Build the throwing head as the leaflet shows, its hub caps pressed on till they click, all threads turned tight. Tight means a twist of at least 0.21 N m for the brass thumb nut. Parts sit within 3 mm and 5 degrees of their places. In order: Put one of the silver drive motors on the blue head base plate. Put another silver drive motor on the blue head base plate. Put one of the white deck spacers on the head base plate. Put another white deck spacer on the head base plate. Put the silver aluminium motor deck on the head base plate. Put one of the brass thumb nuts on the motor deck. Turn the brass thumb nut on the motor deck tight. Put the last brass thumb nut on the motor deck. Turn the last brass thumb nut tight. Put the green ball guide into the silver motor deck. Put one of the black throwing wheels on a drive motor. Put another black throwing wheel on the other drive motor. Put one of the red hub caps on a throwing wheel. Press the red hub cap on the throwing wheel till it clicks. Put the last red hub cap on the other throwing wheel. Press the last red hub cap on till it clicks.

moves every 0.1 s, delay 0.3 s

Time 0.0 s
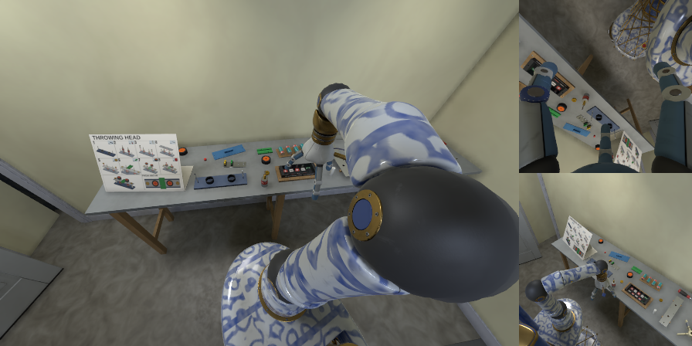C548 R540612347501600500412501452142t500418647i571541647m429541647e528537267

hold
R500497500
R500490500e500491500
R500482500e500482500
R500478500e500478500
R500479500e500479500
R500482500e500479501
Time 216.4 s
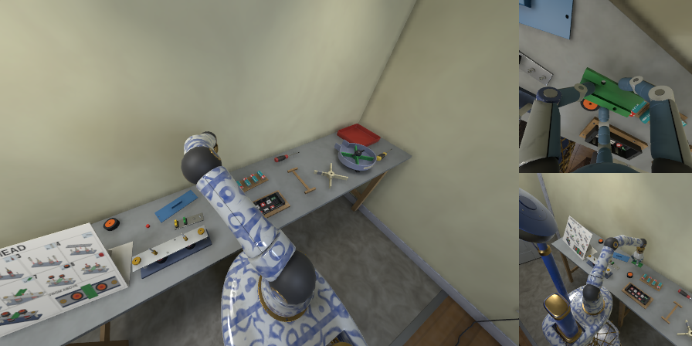C548 R440679399495600497584506553044t500474644i529513646m471514646e461580328

R491494477500468499500
R489498473500468500500
R487499468500469500500
R484499460500470500500
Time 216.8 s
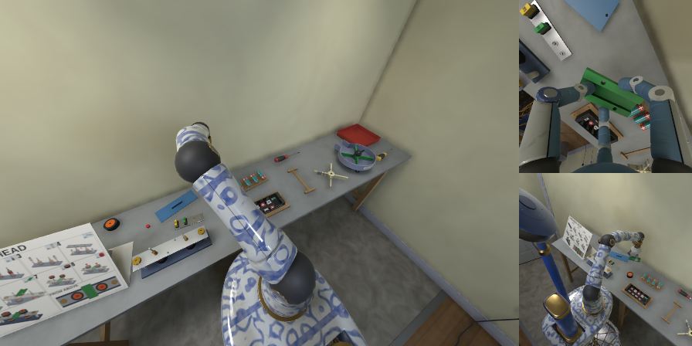C548 R437664391496600496555506583044t500474644i529513646m471514646e463571321

R482500454499473500500
R481500451499477499500
R481500451500481499500
R480500451500484500500
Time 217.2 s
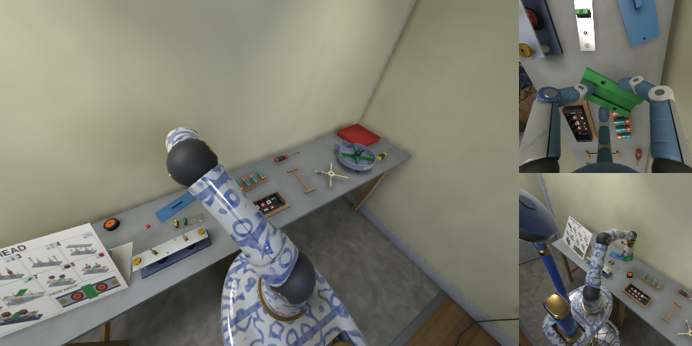C548 R431663376499600495510505599044t500474644i529513646m471514646e463564313

R481499451499487500500
R481499451499489500500
R481500451500490500500
R481500451500490500500e498496475
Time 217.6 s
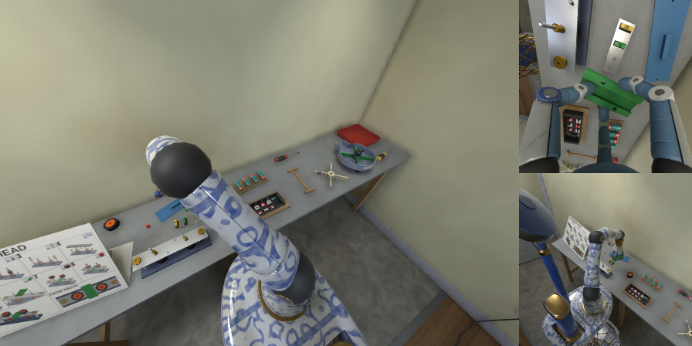C548 R422664355501600495480505598044t500474644i529513646m471514646e464558302

R482500453499490500500
R484505459499492500500
R486512466500493500500
R490522477500495500500
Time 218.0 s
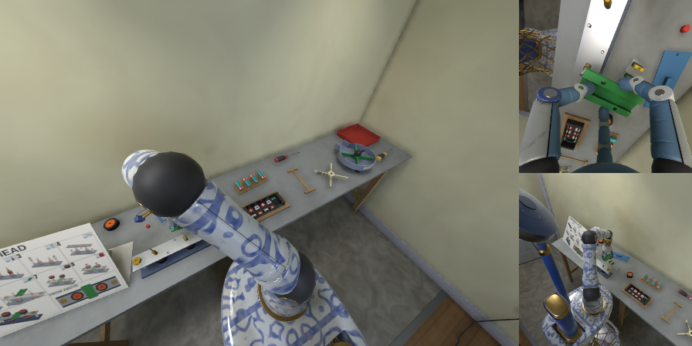C548 R413663333502600495464505593044t500474644i529513646m471514646e463555291

R495530487
R499528495499499500500
R500520499
R500513500
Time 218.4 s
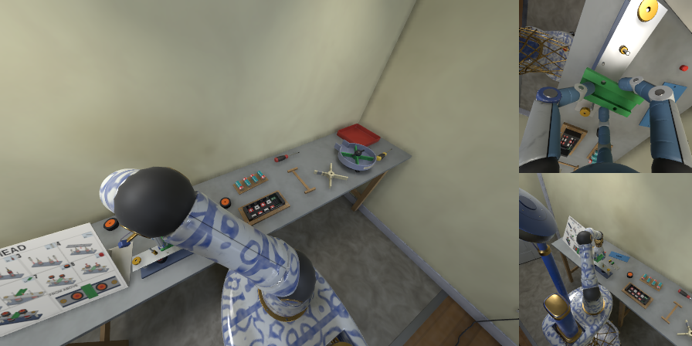C548 R408667319503600495454506589044t500474644i529513646m471514646e460557286

R500507501
R500502501
hold
hold
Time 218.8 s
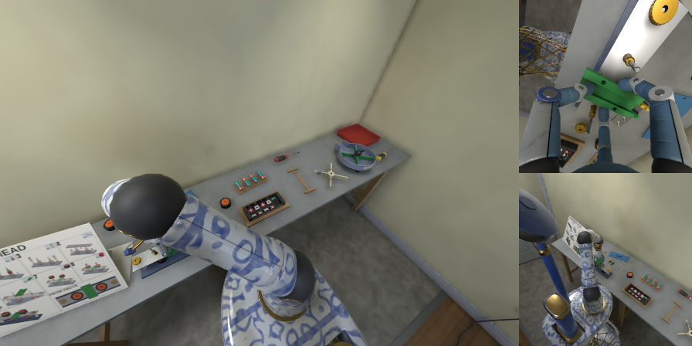C548 R407679317503600494453506588044t500474644i529513646m471514646e456561287

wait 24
R501502499501501500500
R502504498501502500500
R503504497501502500500
R502504499
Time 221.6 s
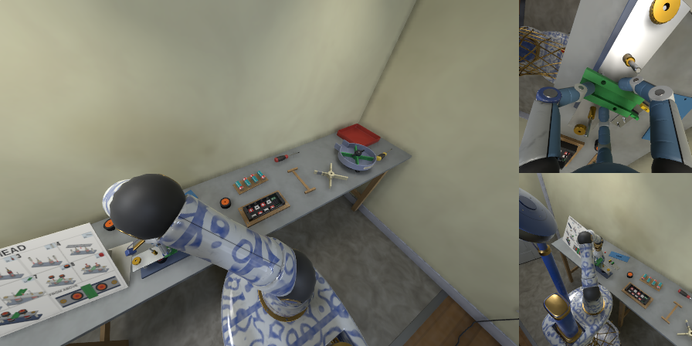C548 R407679317503600494453506588044t500474644i529513646m471514646e456561287

R500505500
R500506500
R500506500
R500506500
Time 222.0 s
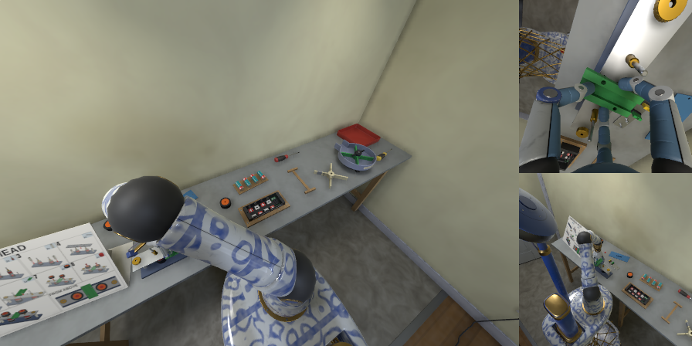C548 R408681317503600496455505589044t500474644i529513646m471514646e455561286

R500504500
hold
R500500500
hold
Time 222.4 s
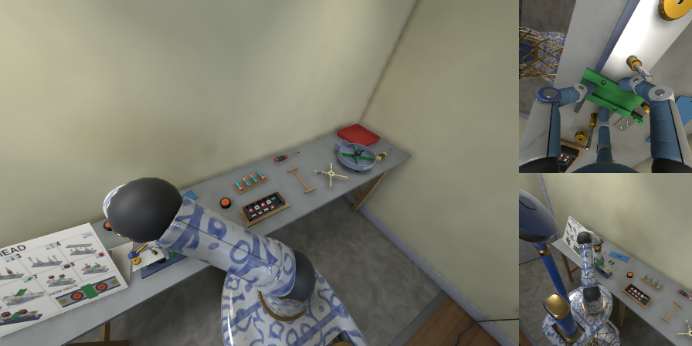C548 R408683317503600496455505589044t500474644i529513646m471514646e454563287

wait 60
Rt500498501i493500499m507499499
Rt500493502i498503500m502503500
R501500500t500489502i503506501m497506501
Rt500490502i504506501m496506501
Ri504506501m495506501
Ri504505501
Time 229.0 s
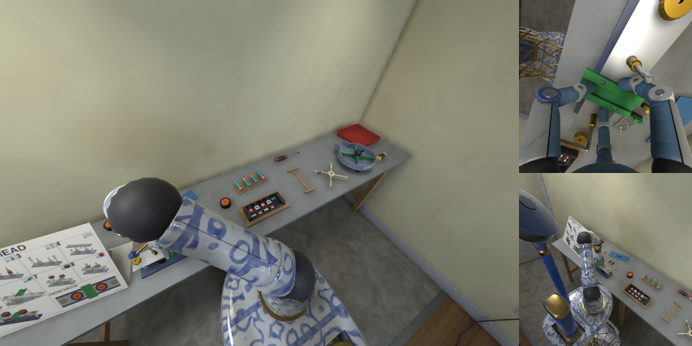C548 R407684317503600496455505589046t500471645i529513646m470514646e454563287

Ri504505501m496504501
hold
R500500500
R500499500m497502501
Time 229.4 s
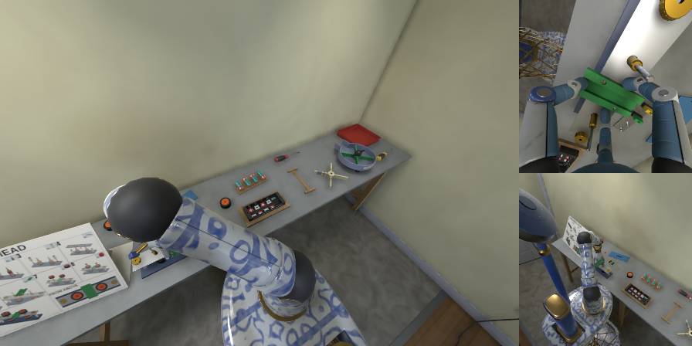C548 R408684317503600496455505589060t500462647i533519646m467519646e454563287

R500495500i502501500
R500490500i500499500m499500500
R500480500i499498500m502498500
R501468500i498498500
R501463501500499500500
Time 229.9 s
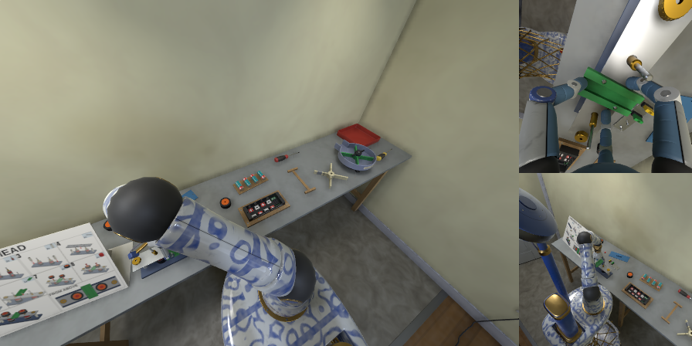C548 R408683316503600496455505589065t500461647i536522647m464522647e455562287

R502465502500498500500t500499500i500499500
R506476508500495500500t500493500i505502500m495503500
R511489515500491500500t500489500i509505500m491505500
R516500523500487500500
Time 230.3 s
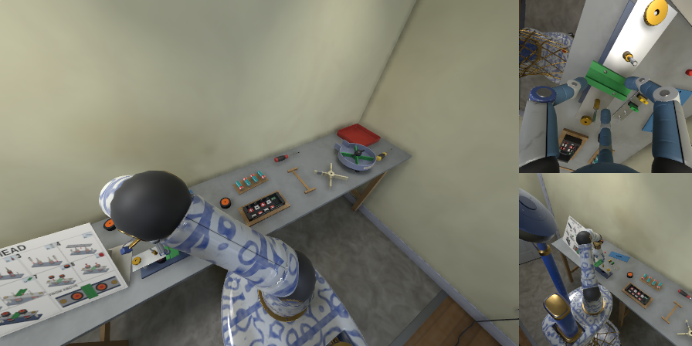C548 R408670317502600496455505589063t500461647i534520647m466520647e460556285

R520507529501484501500m495503499
R523510532501482501500
R523511532501482501500
R522511533501482501500
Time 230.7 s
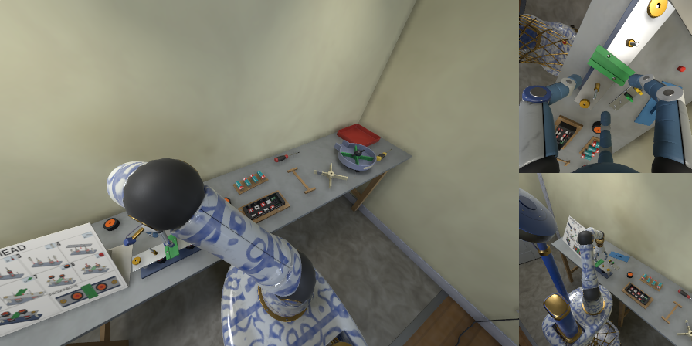C548 R411664321502600496446504584077t500453647i540523647m460523647e465553288

R523510532501482500500
R524510532501482500500
R523510532501482501500
R522510533501481501500
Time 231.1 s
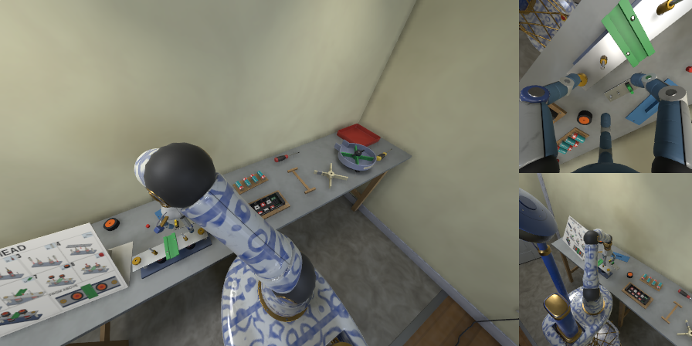C548 R421668335502600497426503567083t500450647i543525647m457525646e468553296

R522510532501481501500
R522510532501482501500
R523510532501482500500
R523510532501482500500e507508522
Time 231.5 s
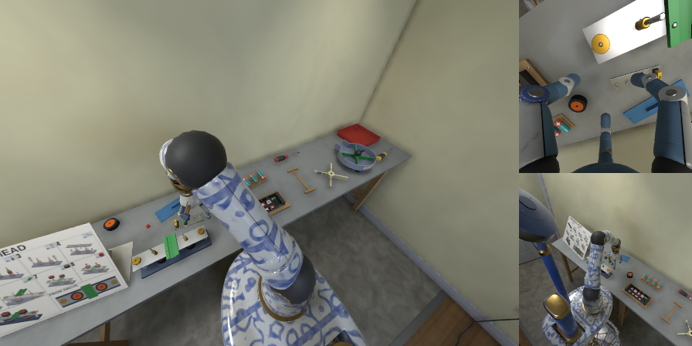C548 R433674351501600499408502540083t500450647i543525647m457525646e471555306

R523511532501482501500e508509522
R522511531501482501500
R521512529501483500500
R516514522501488500500
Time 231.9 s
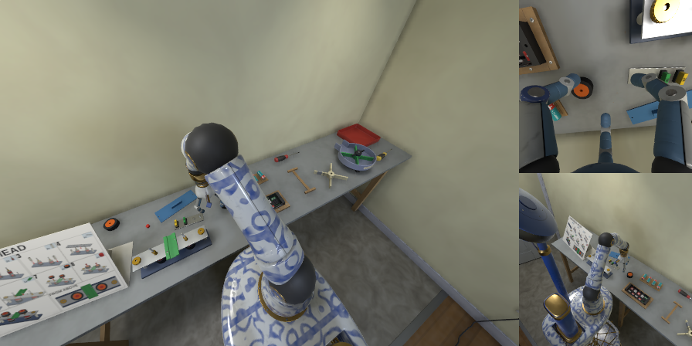C548 R443678365501600499401501513083t500450647i543525647m457525646e475558317

R509517512500493501500
R504514506
R501509502
R500504500501500500500
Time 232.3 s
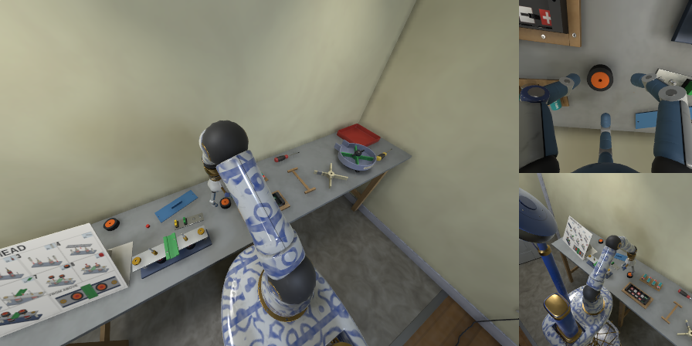C548 R452684377500600500401500489083t500450647i543525647m457525646e479563326

hold
hold
R500504500
R500510500t500503499i498499499m502498500
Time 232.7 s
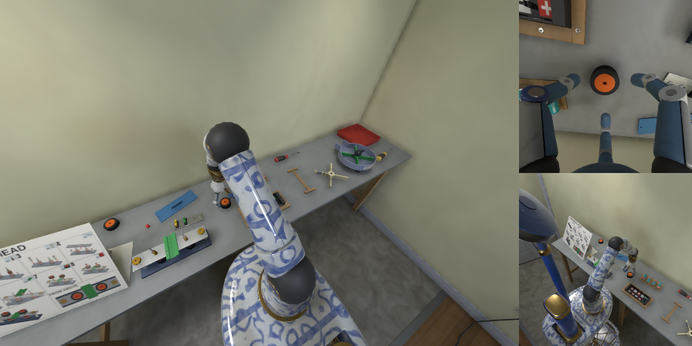C548 R453689379499600500401499486083t500450647i543525647m457525646e479565330

R500518501500500499500t500505499i496498499m504497500
R500524501t500505500i496498500m504497500
R499522501t500502500
R500516500t500506500i491495499m508495499
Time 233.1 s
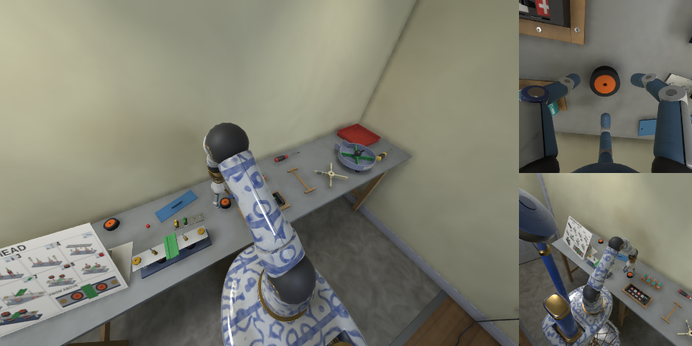C548 R453691379499600500401499486082t500451647i543525647m457525646e478566330

R500510500t500502500i497498500m503499500
R500505500t500499500i501500500m500501500
R500502500
hold
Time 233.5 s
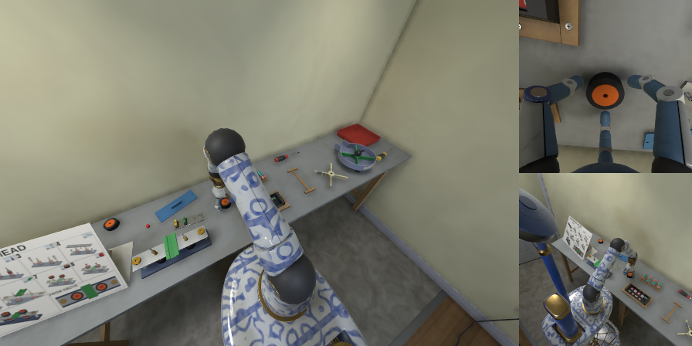C548 R453700379500600500401500486070t500457646i537522647m462521646e476572334

Rt500503500i497499500m502498500
Rt500509500i492496500m507495500
Rt500501500i498499500m501499500
Rt500505499i493496498m507496498
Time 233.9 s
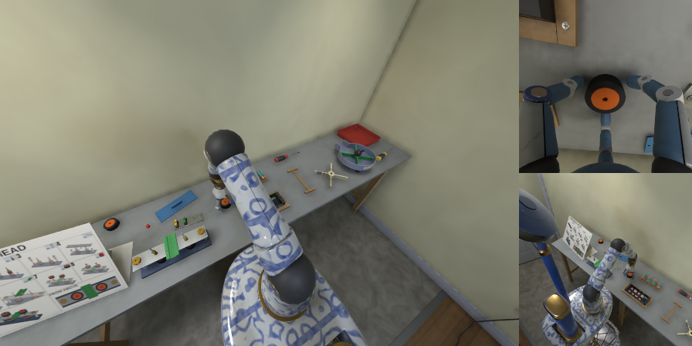C548 R452701379500600500401500486071t500456646i538521647m463522646e475573335

Rt500504500i497498500m503498500
Ri496498501m503498501
Rt500500501i502501501m498501501
Rt500503499i494497498m505497499
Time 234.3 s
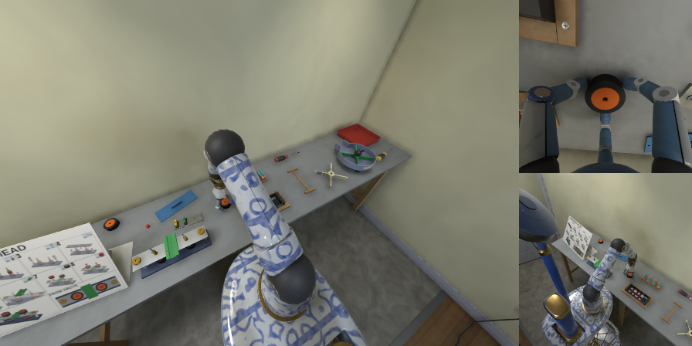C548 R452701379500600500401500486057t500462646i531518646m468518645e475573335

Rt500509497i488493495m512493496
Rt500513496i483490494m516491494
Ri485491495
Rm515492495
hold
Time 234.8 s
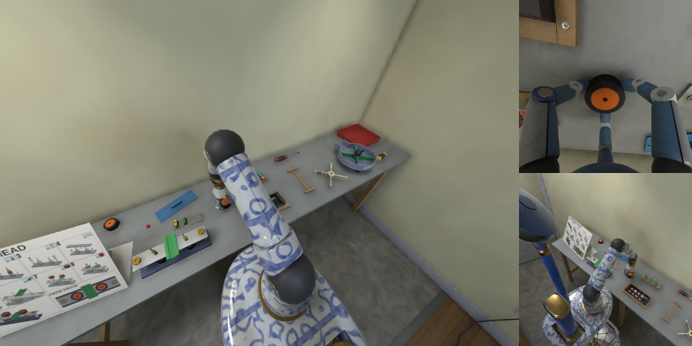C548 R452701379500600500401500486053t500465646i529517646m470517646e475573335

hold
R500494500
R500487500
R499475497
R497464494499501500500
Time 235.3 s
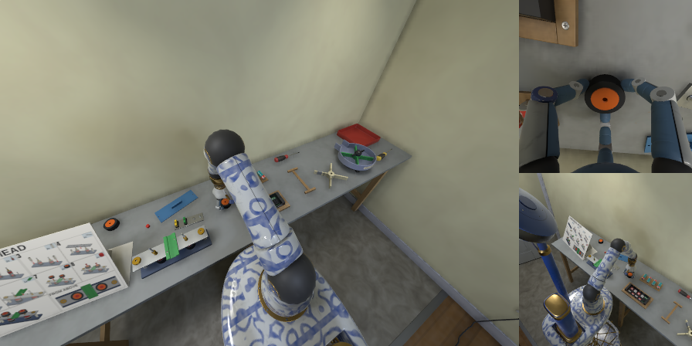C548 R452701379500600500401500486052t500465646i529517646m470516646e475573335

R492458486
R486458476500502500500
R481464466500503500500
R477473460499504500500
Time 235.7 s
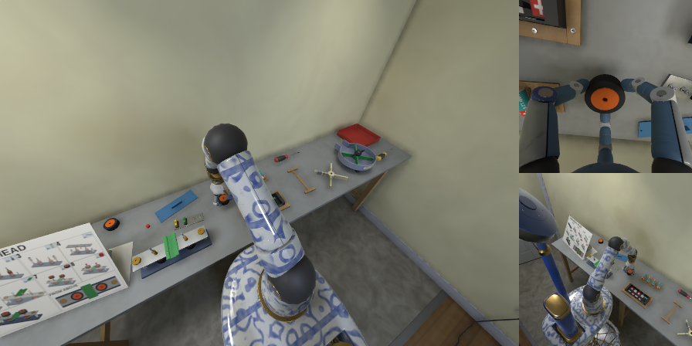C548 R451689377500600500401500487052t500465646i529517646m470516646e478567330

R474478457499504500500
R473481455499504500500
R474482455499504499500e494489469
R474481456499504500500
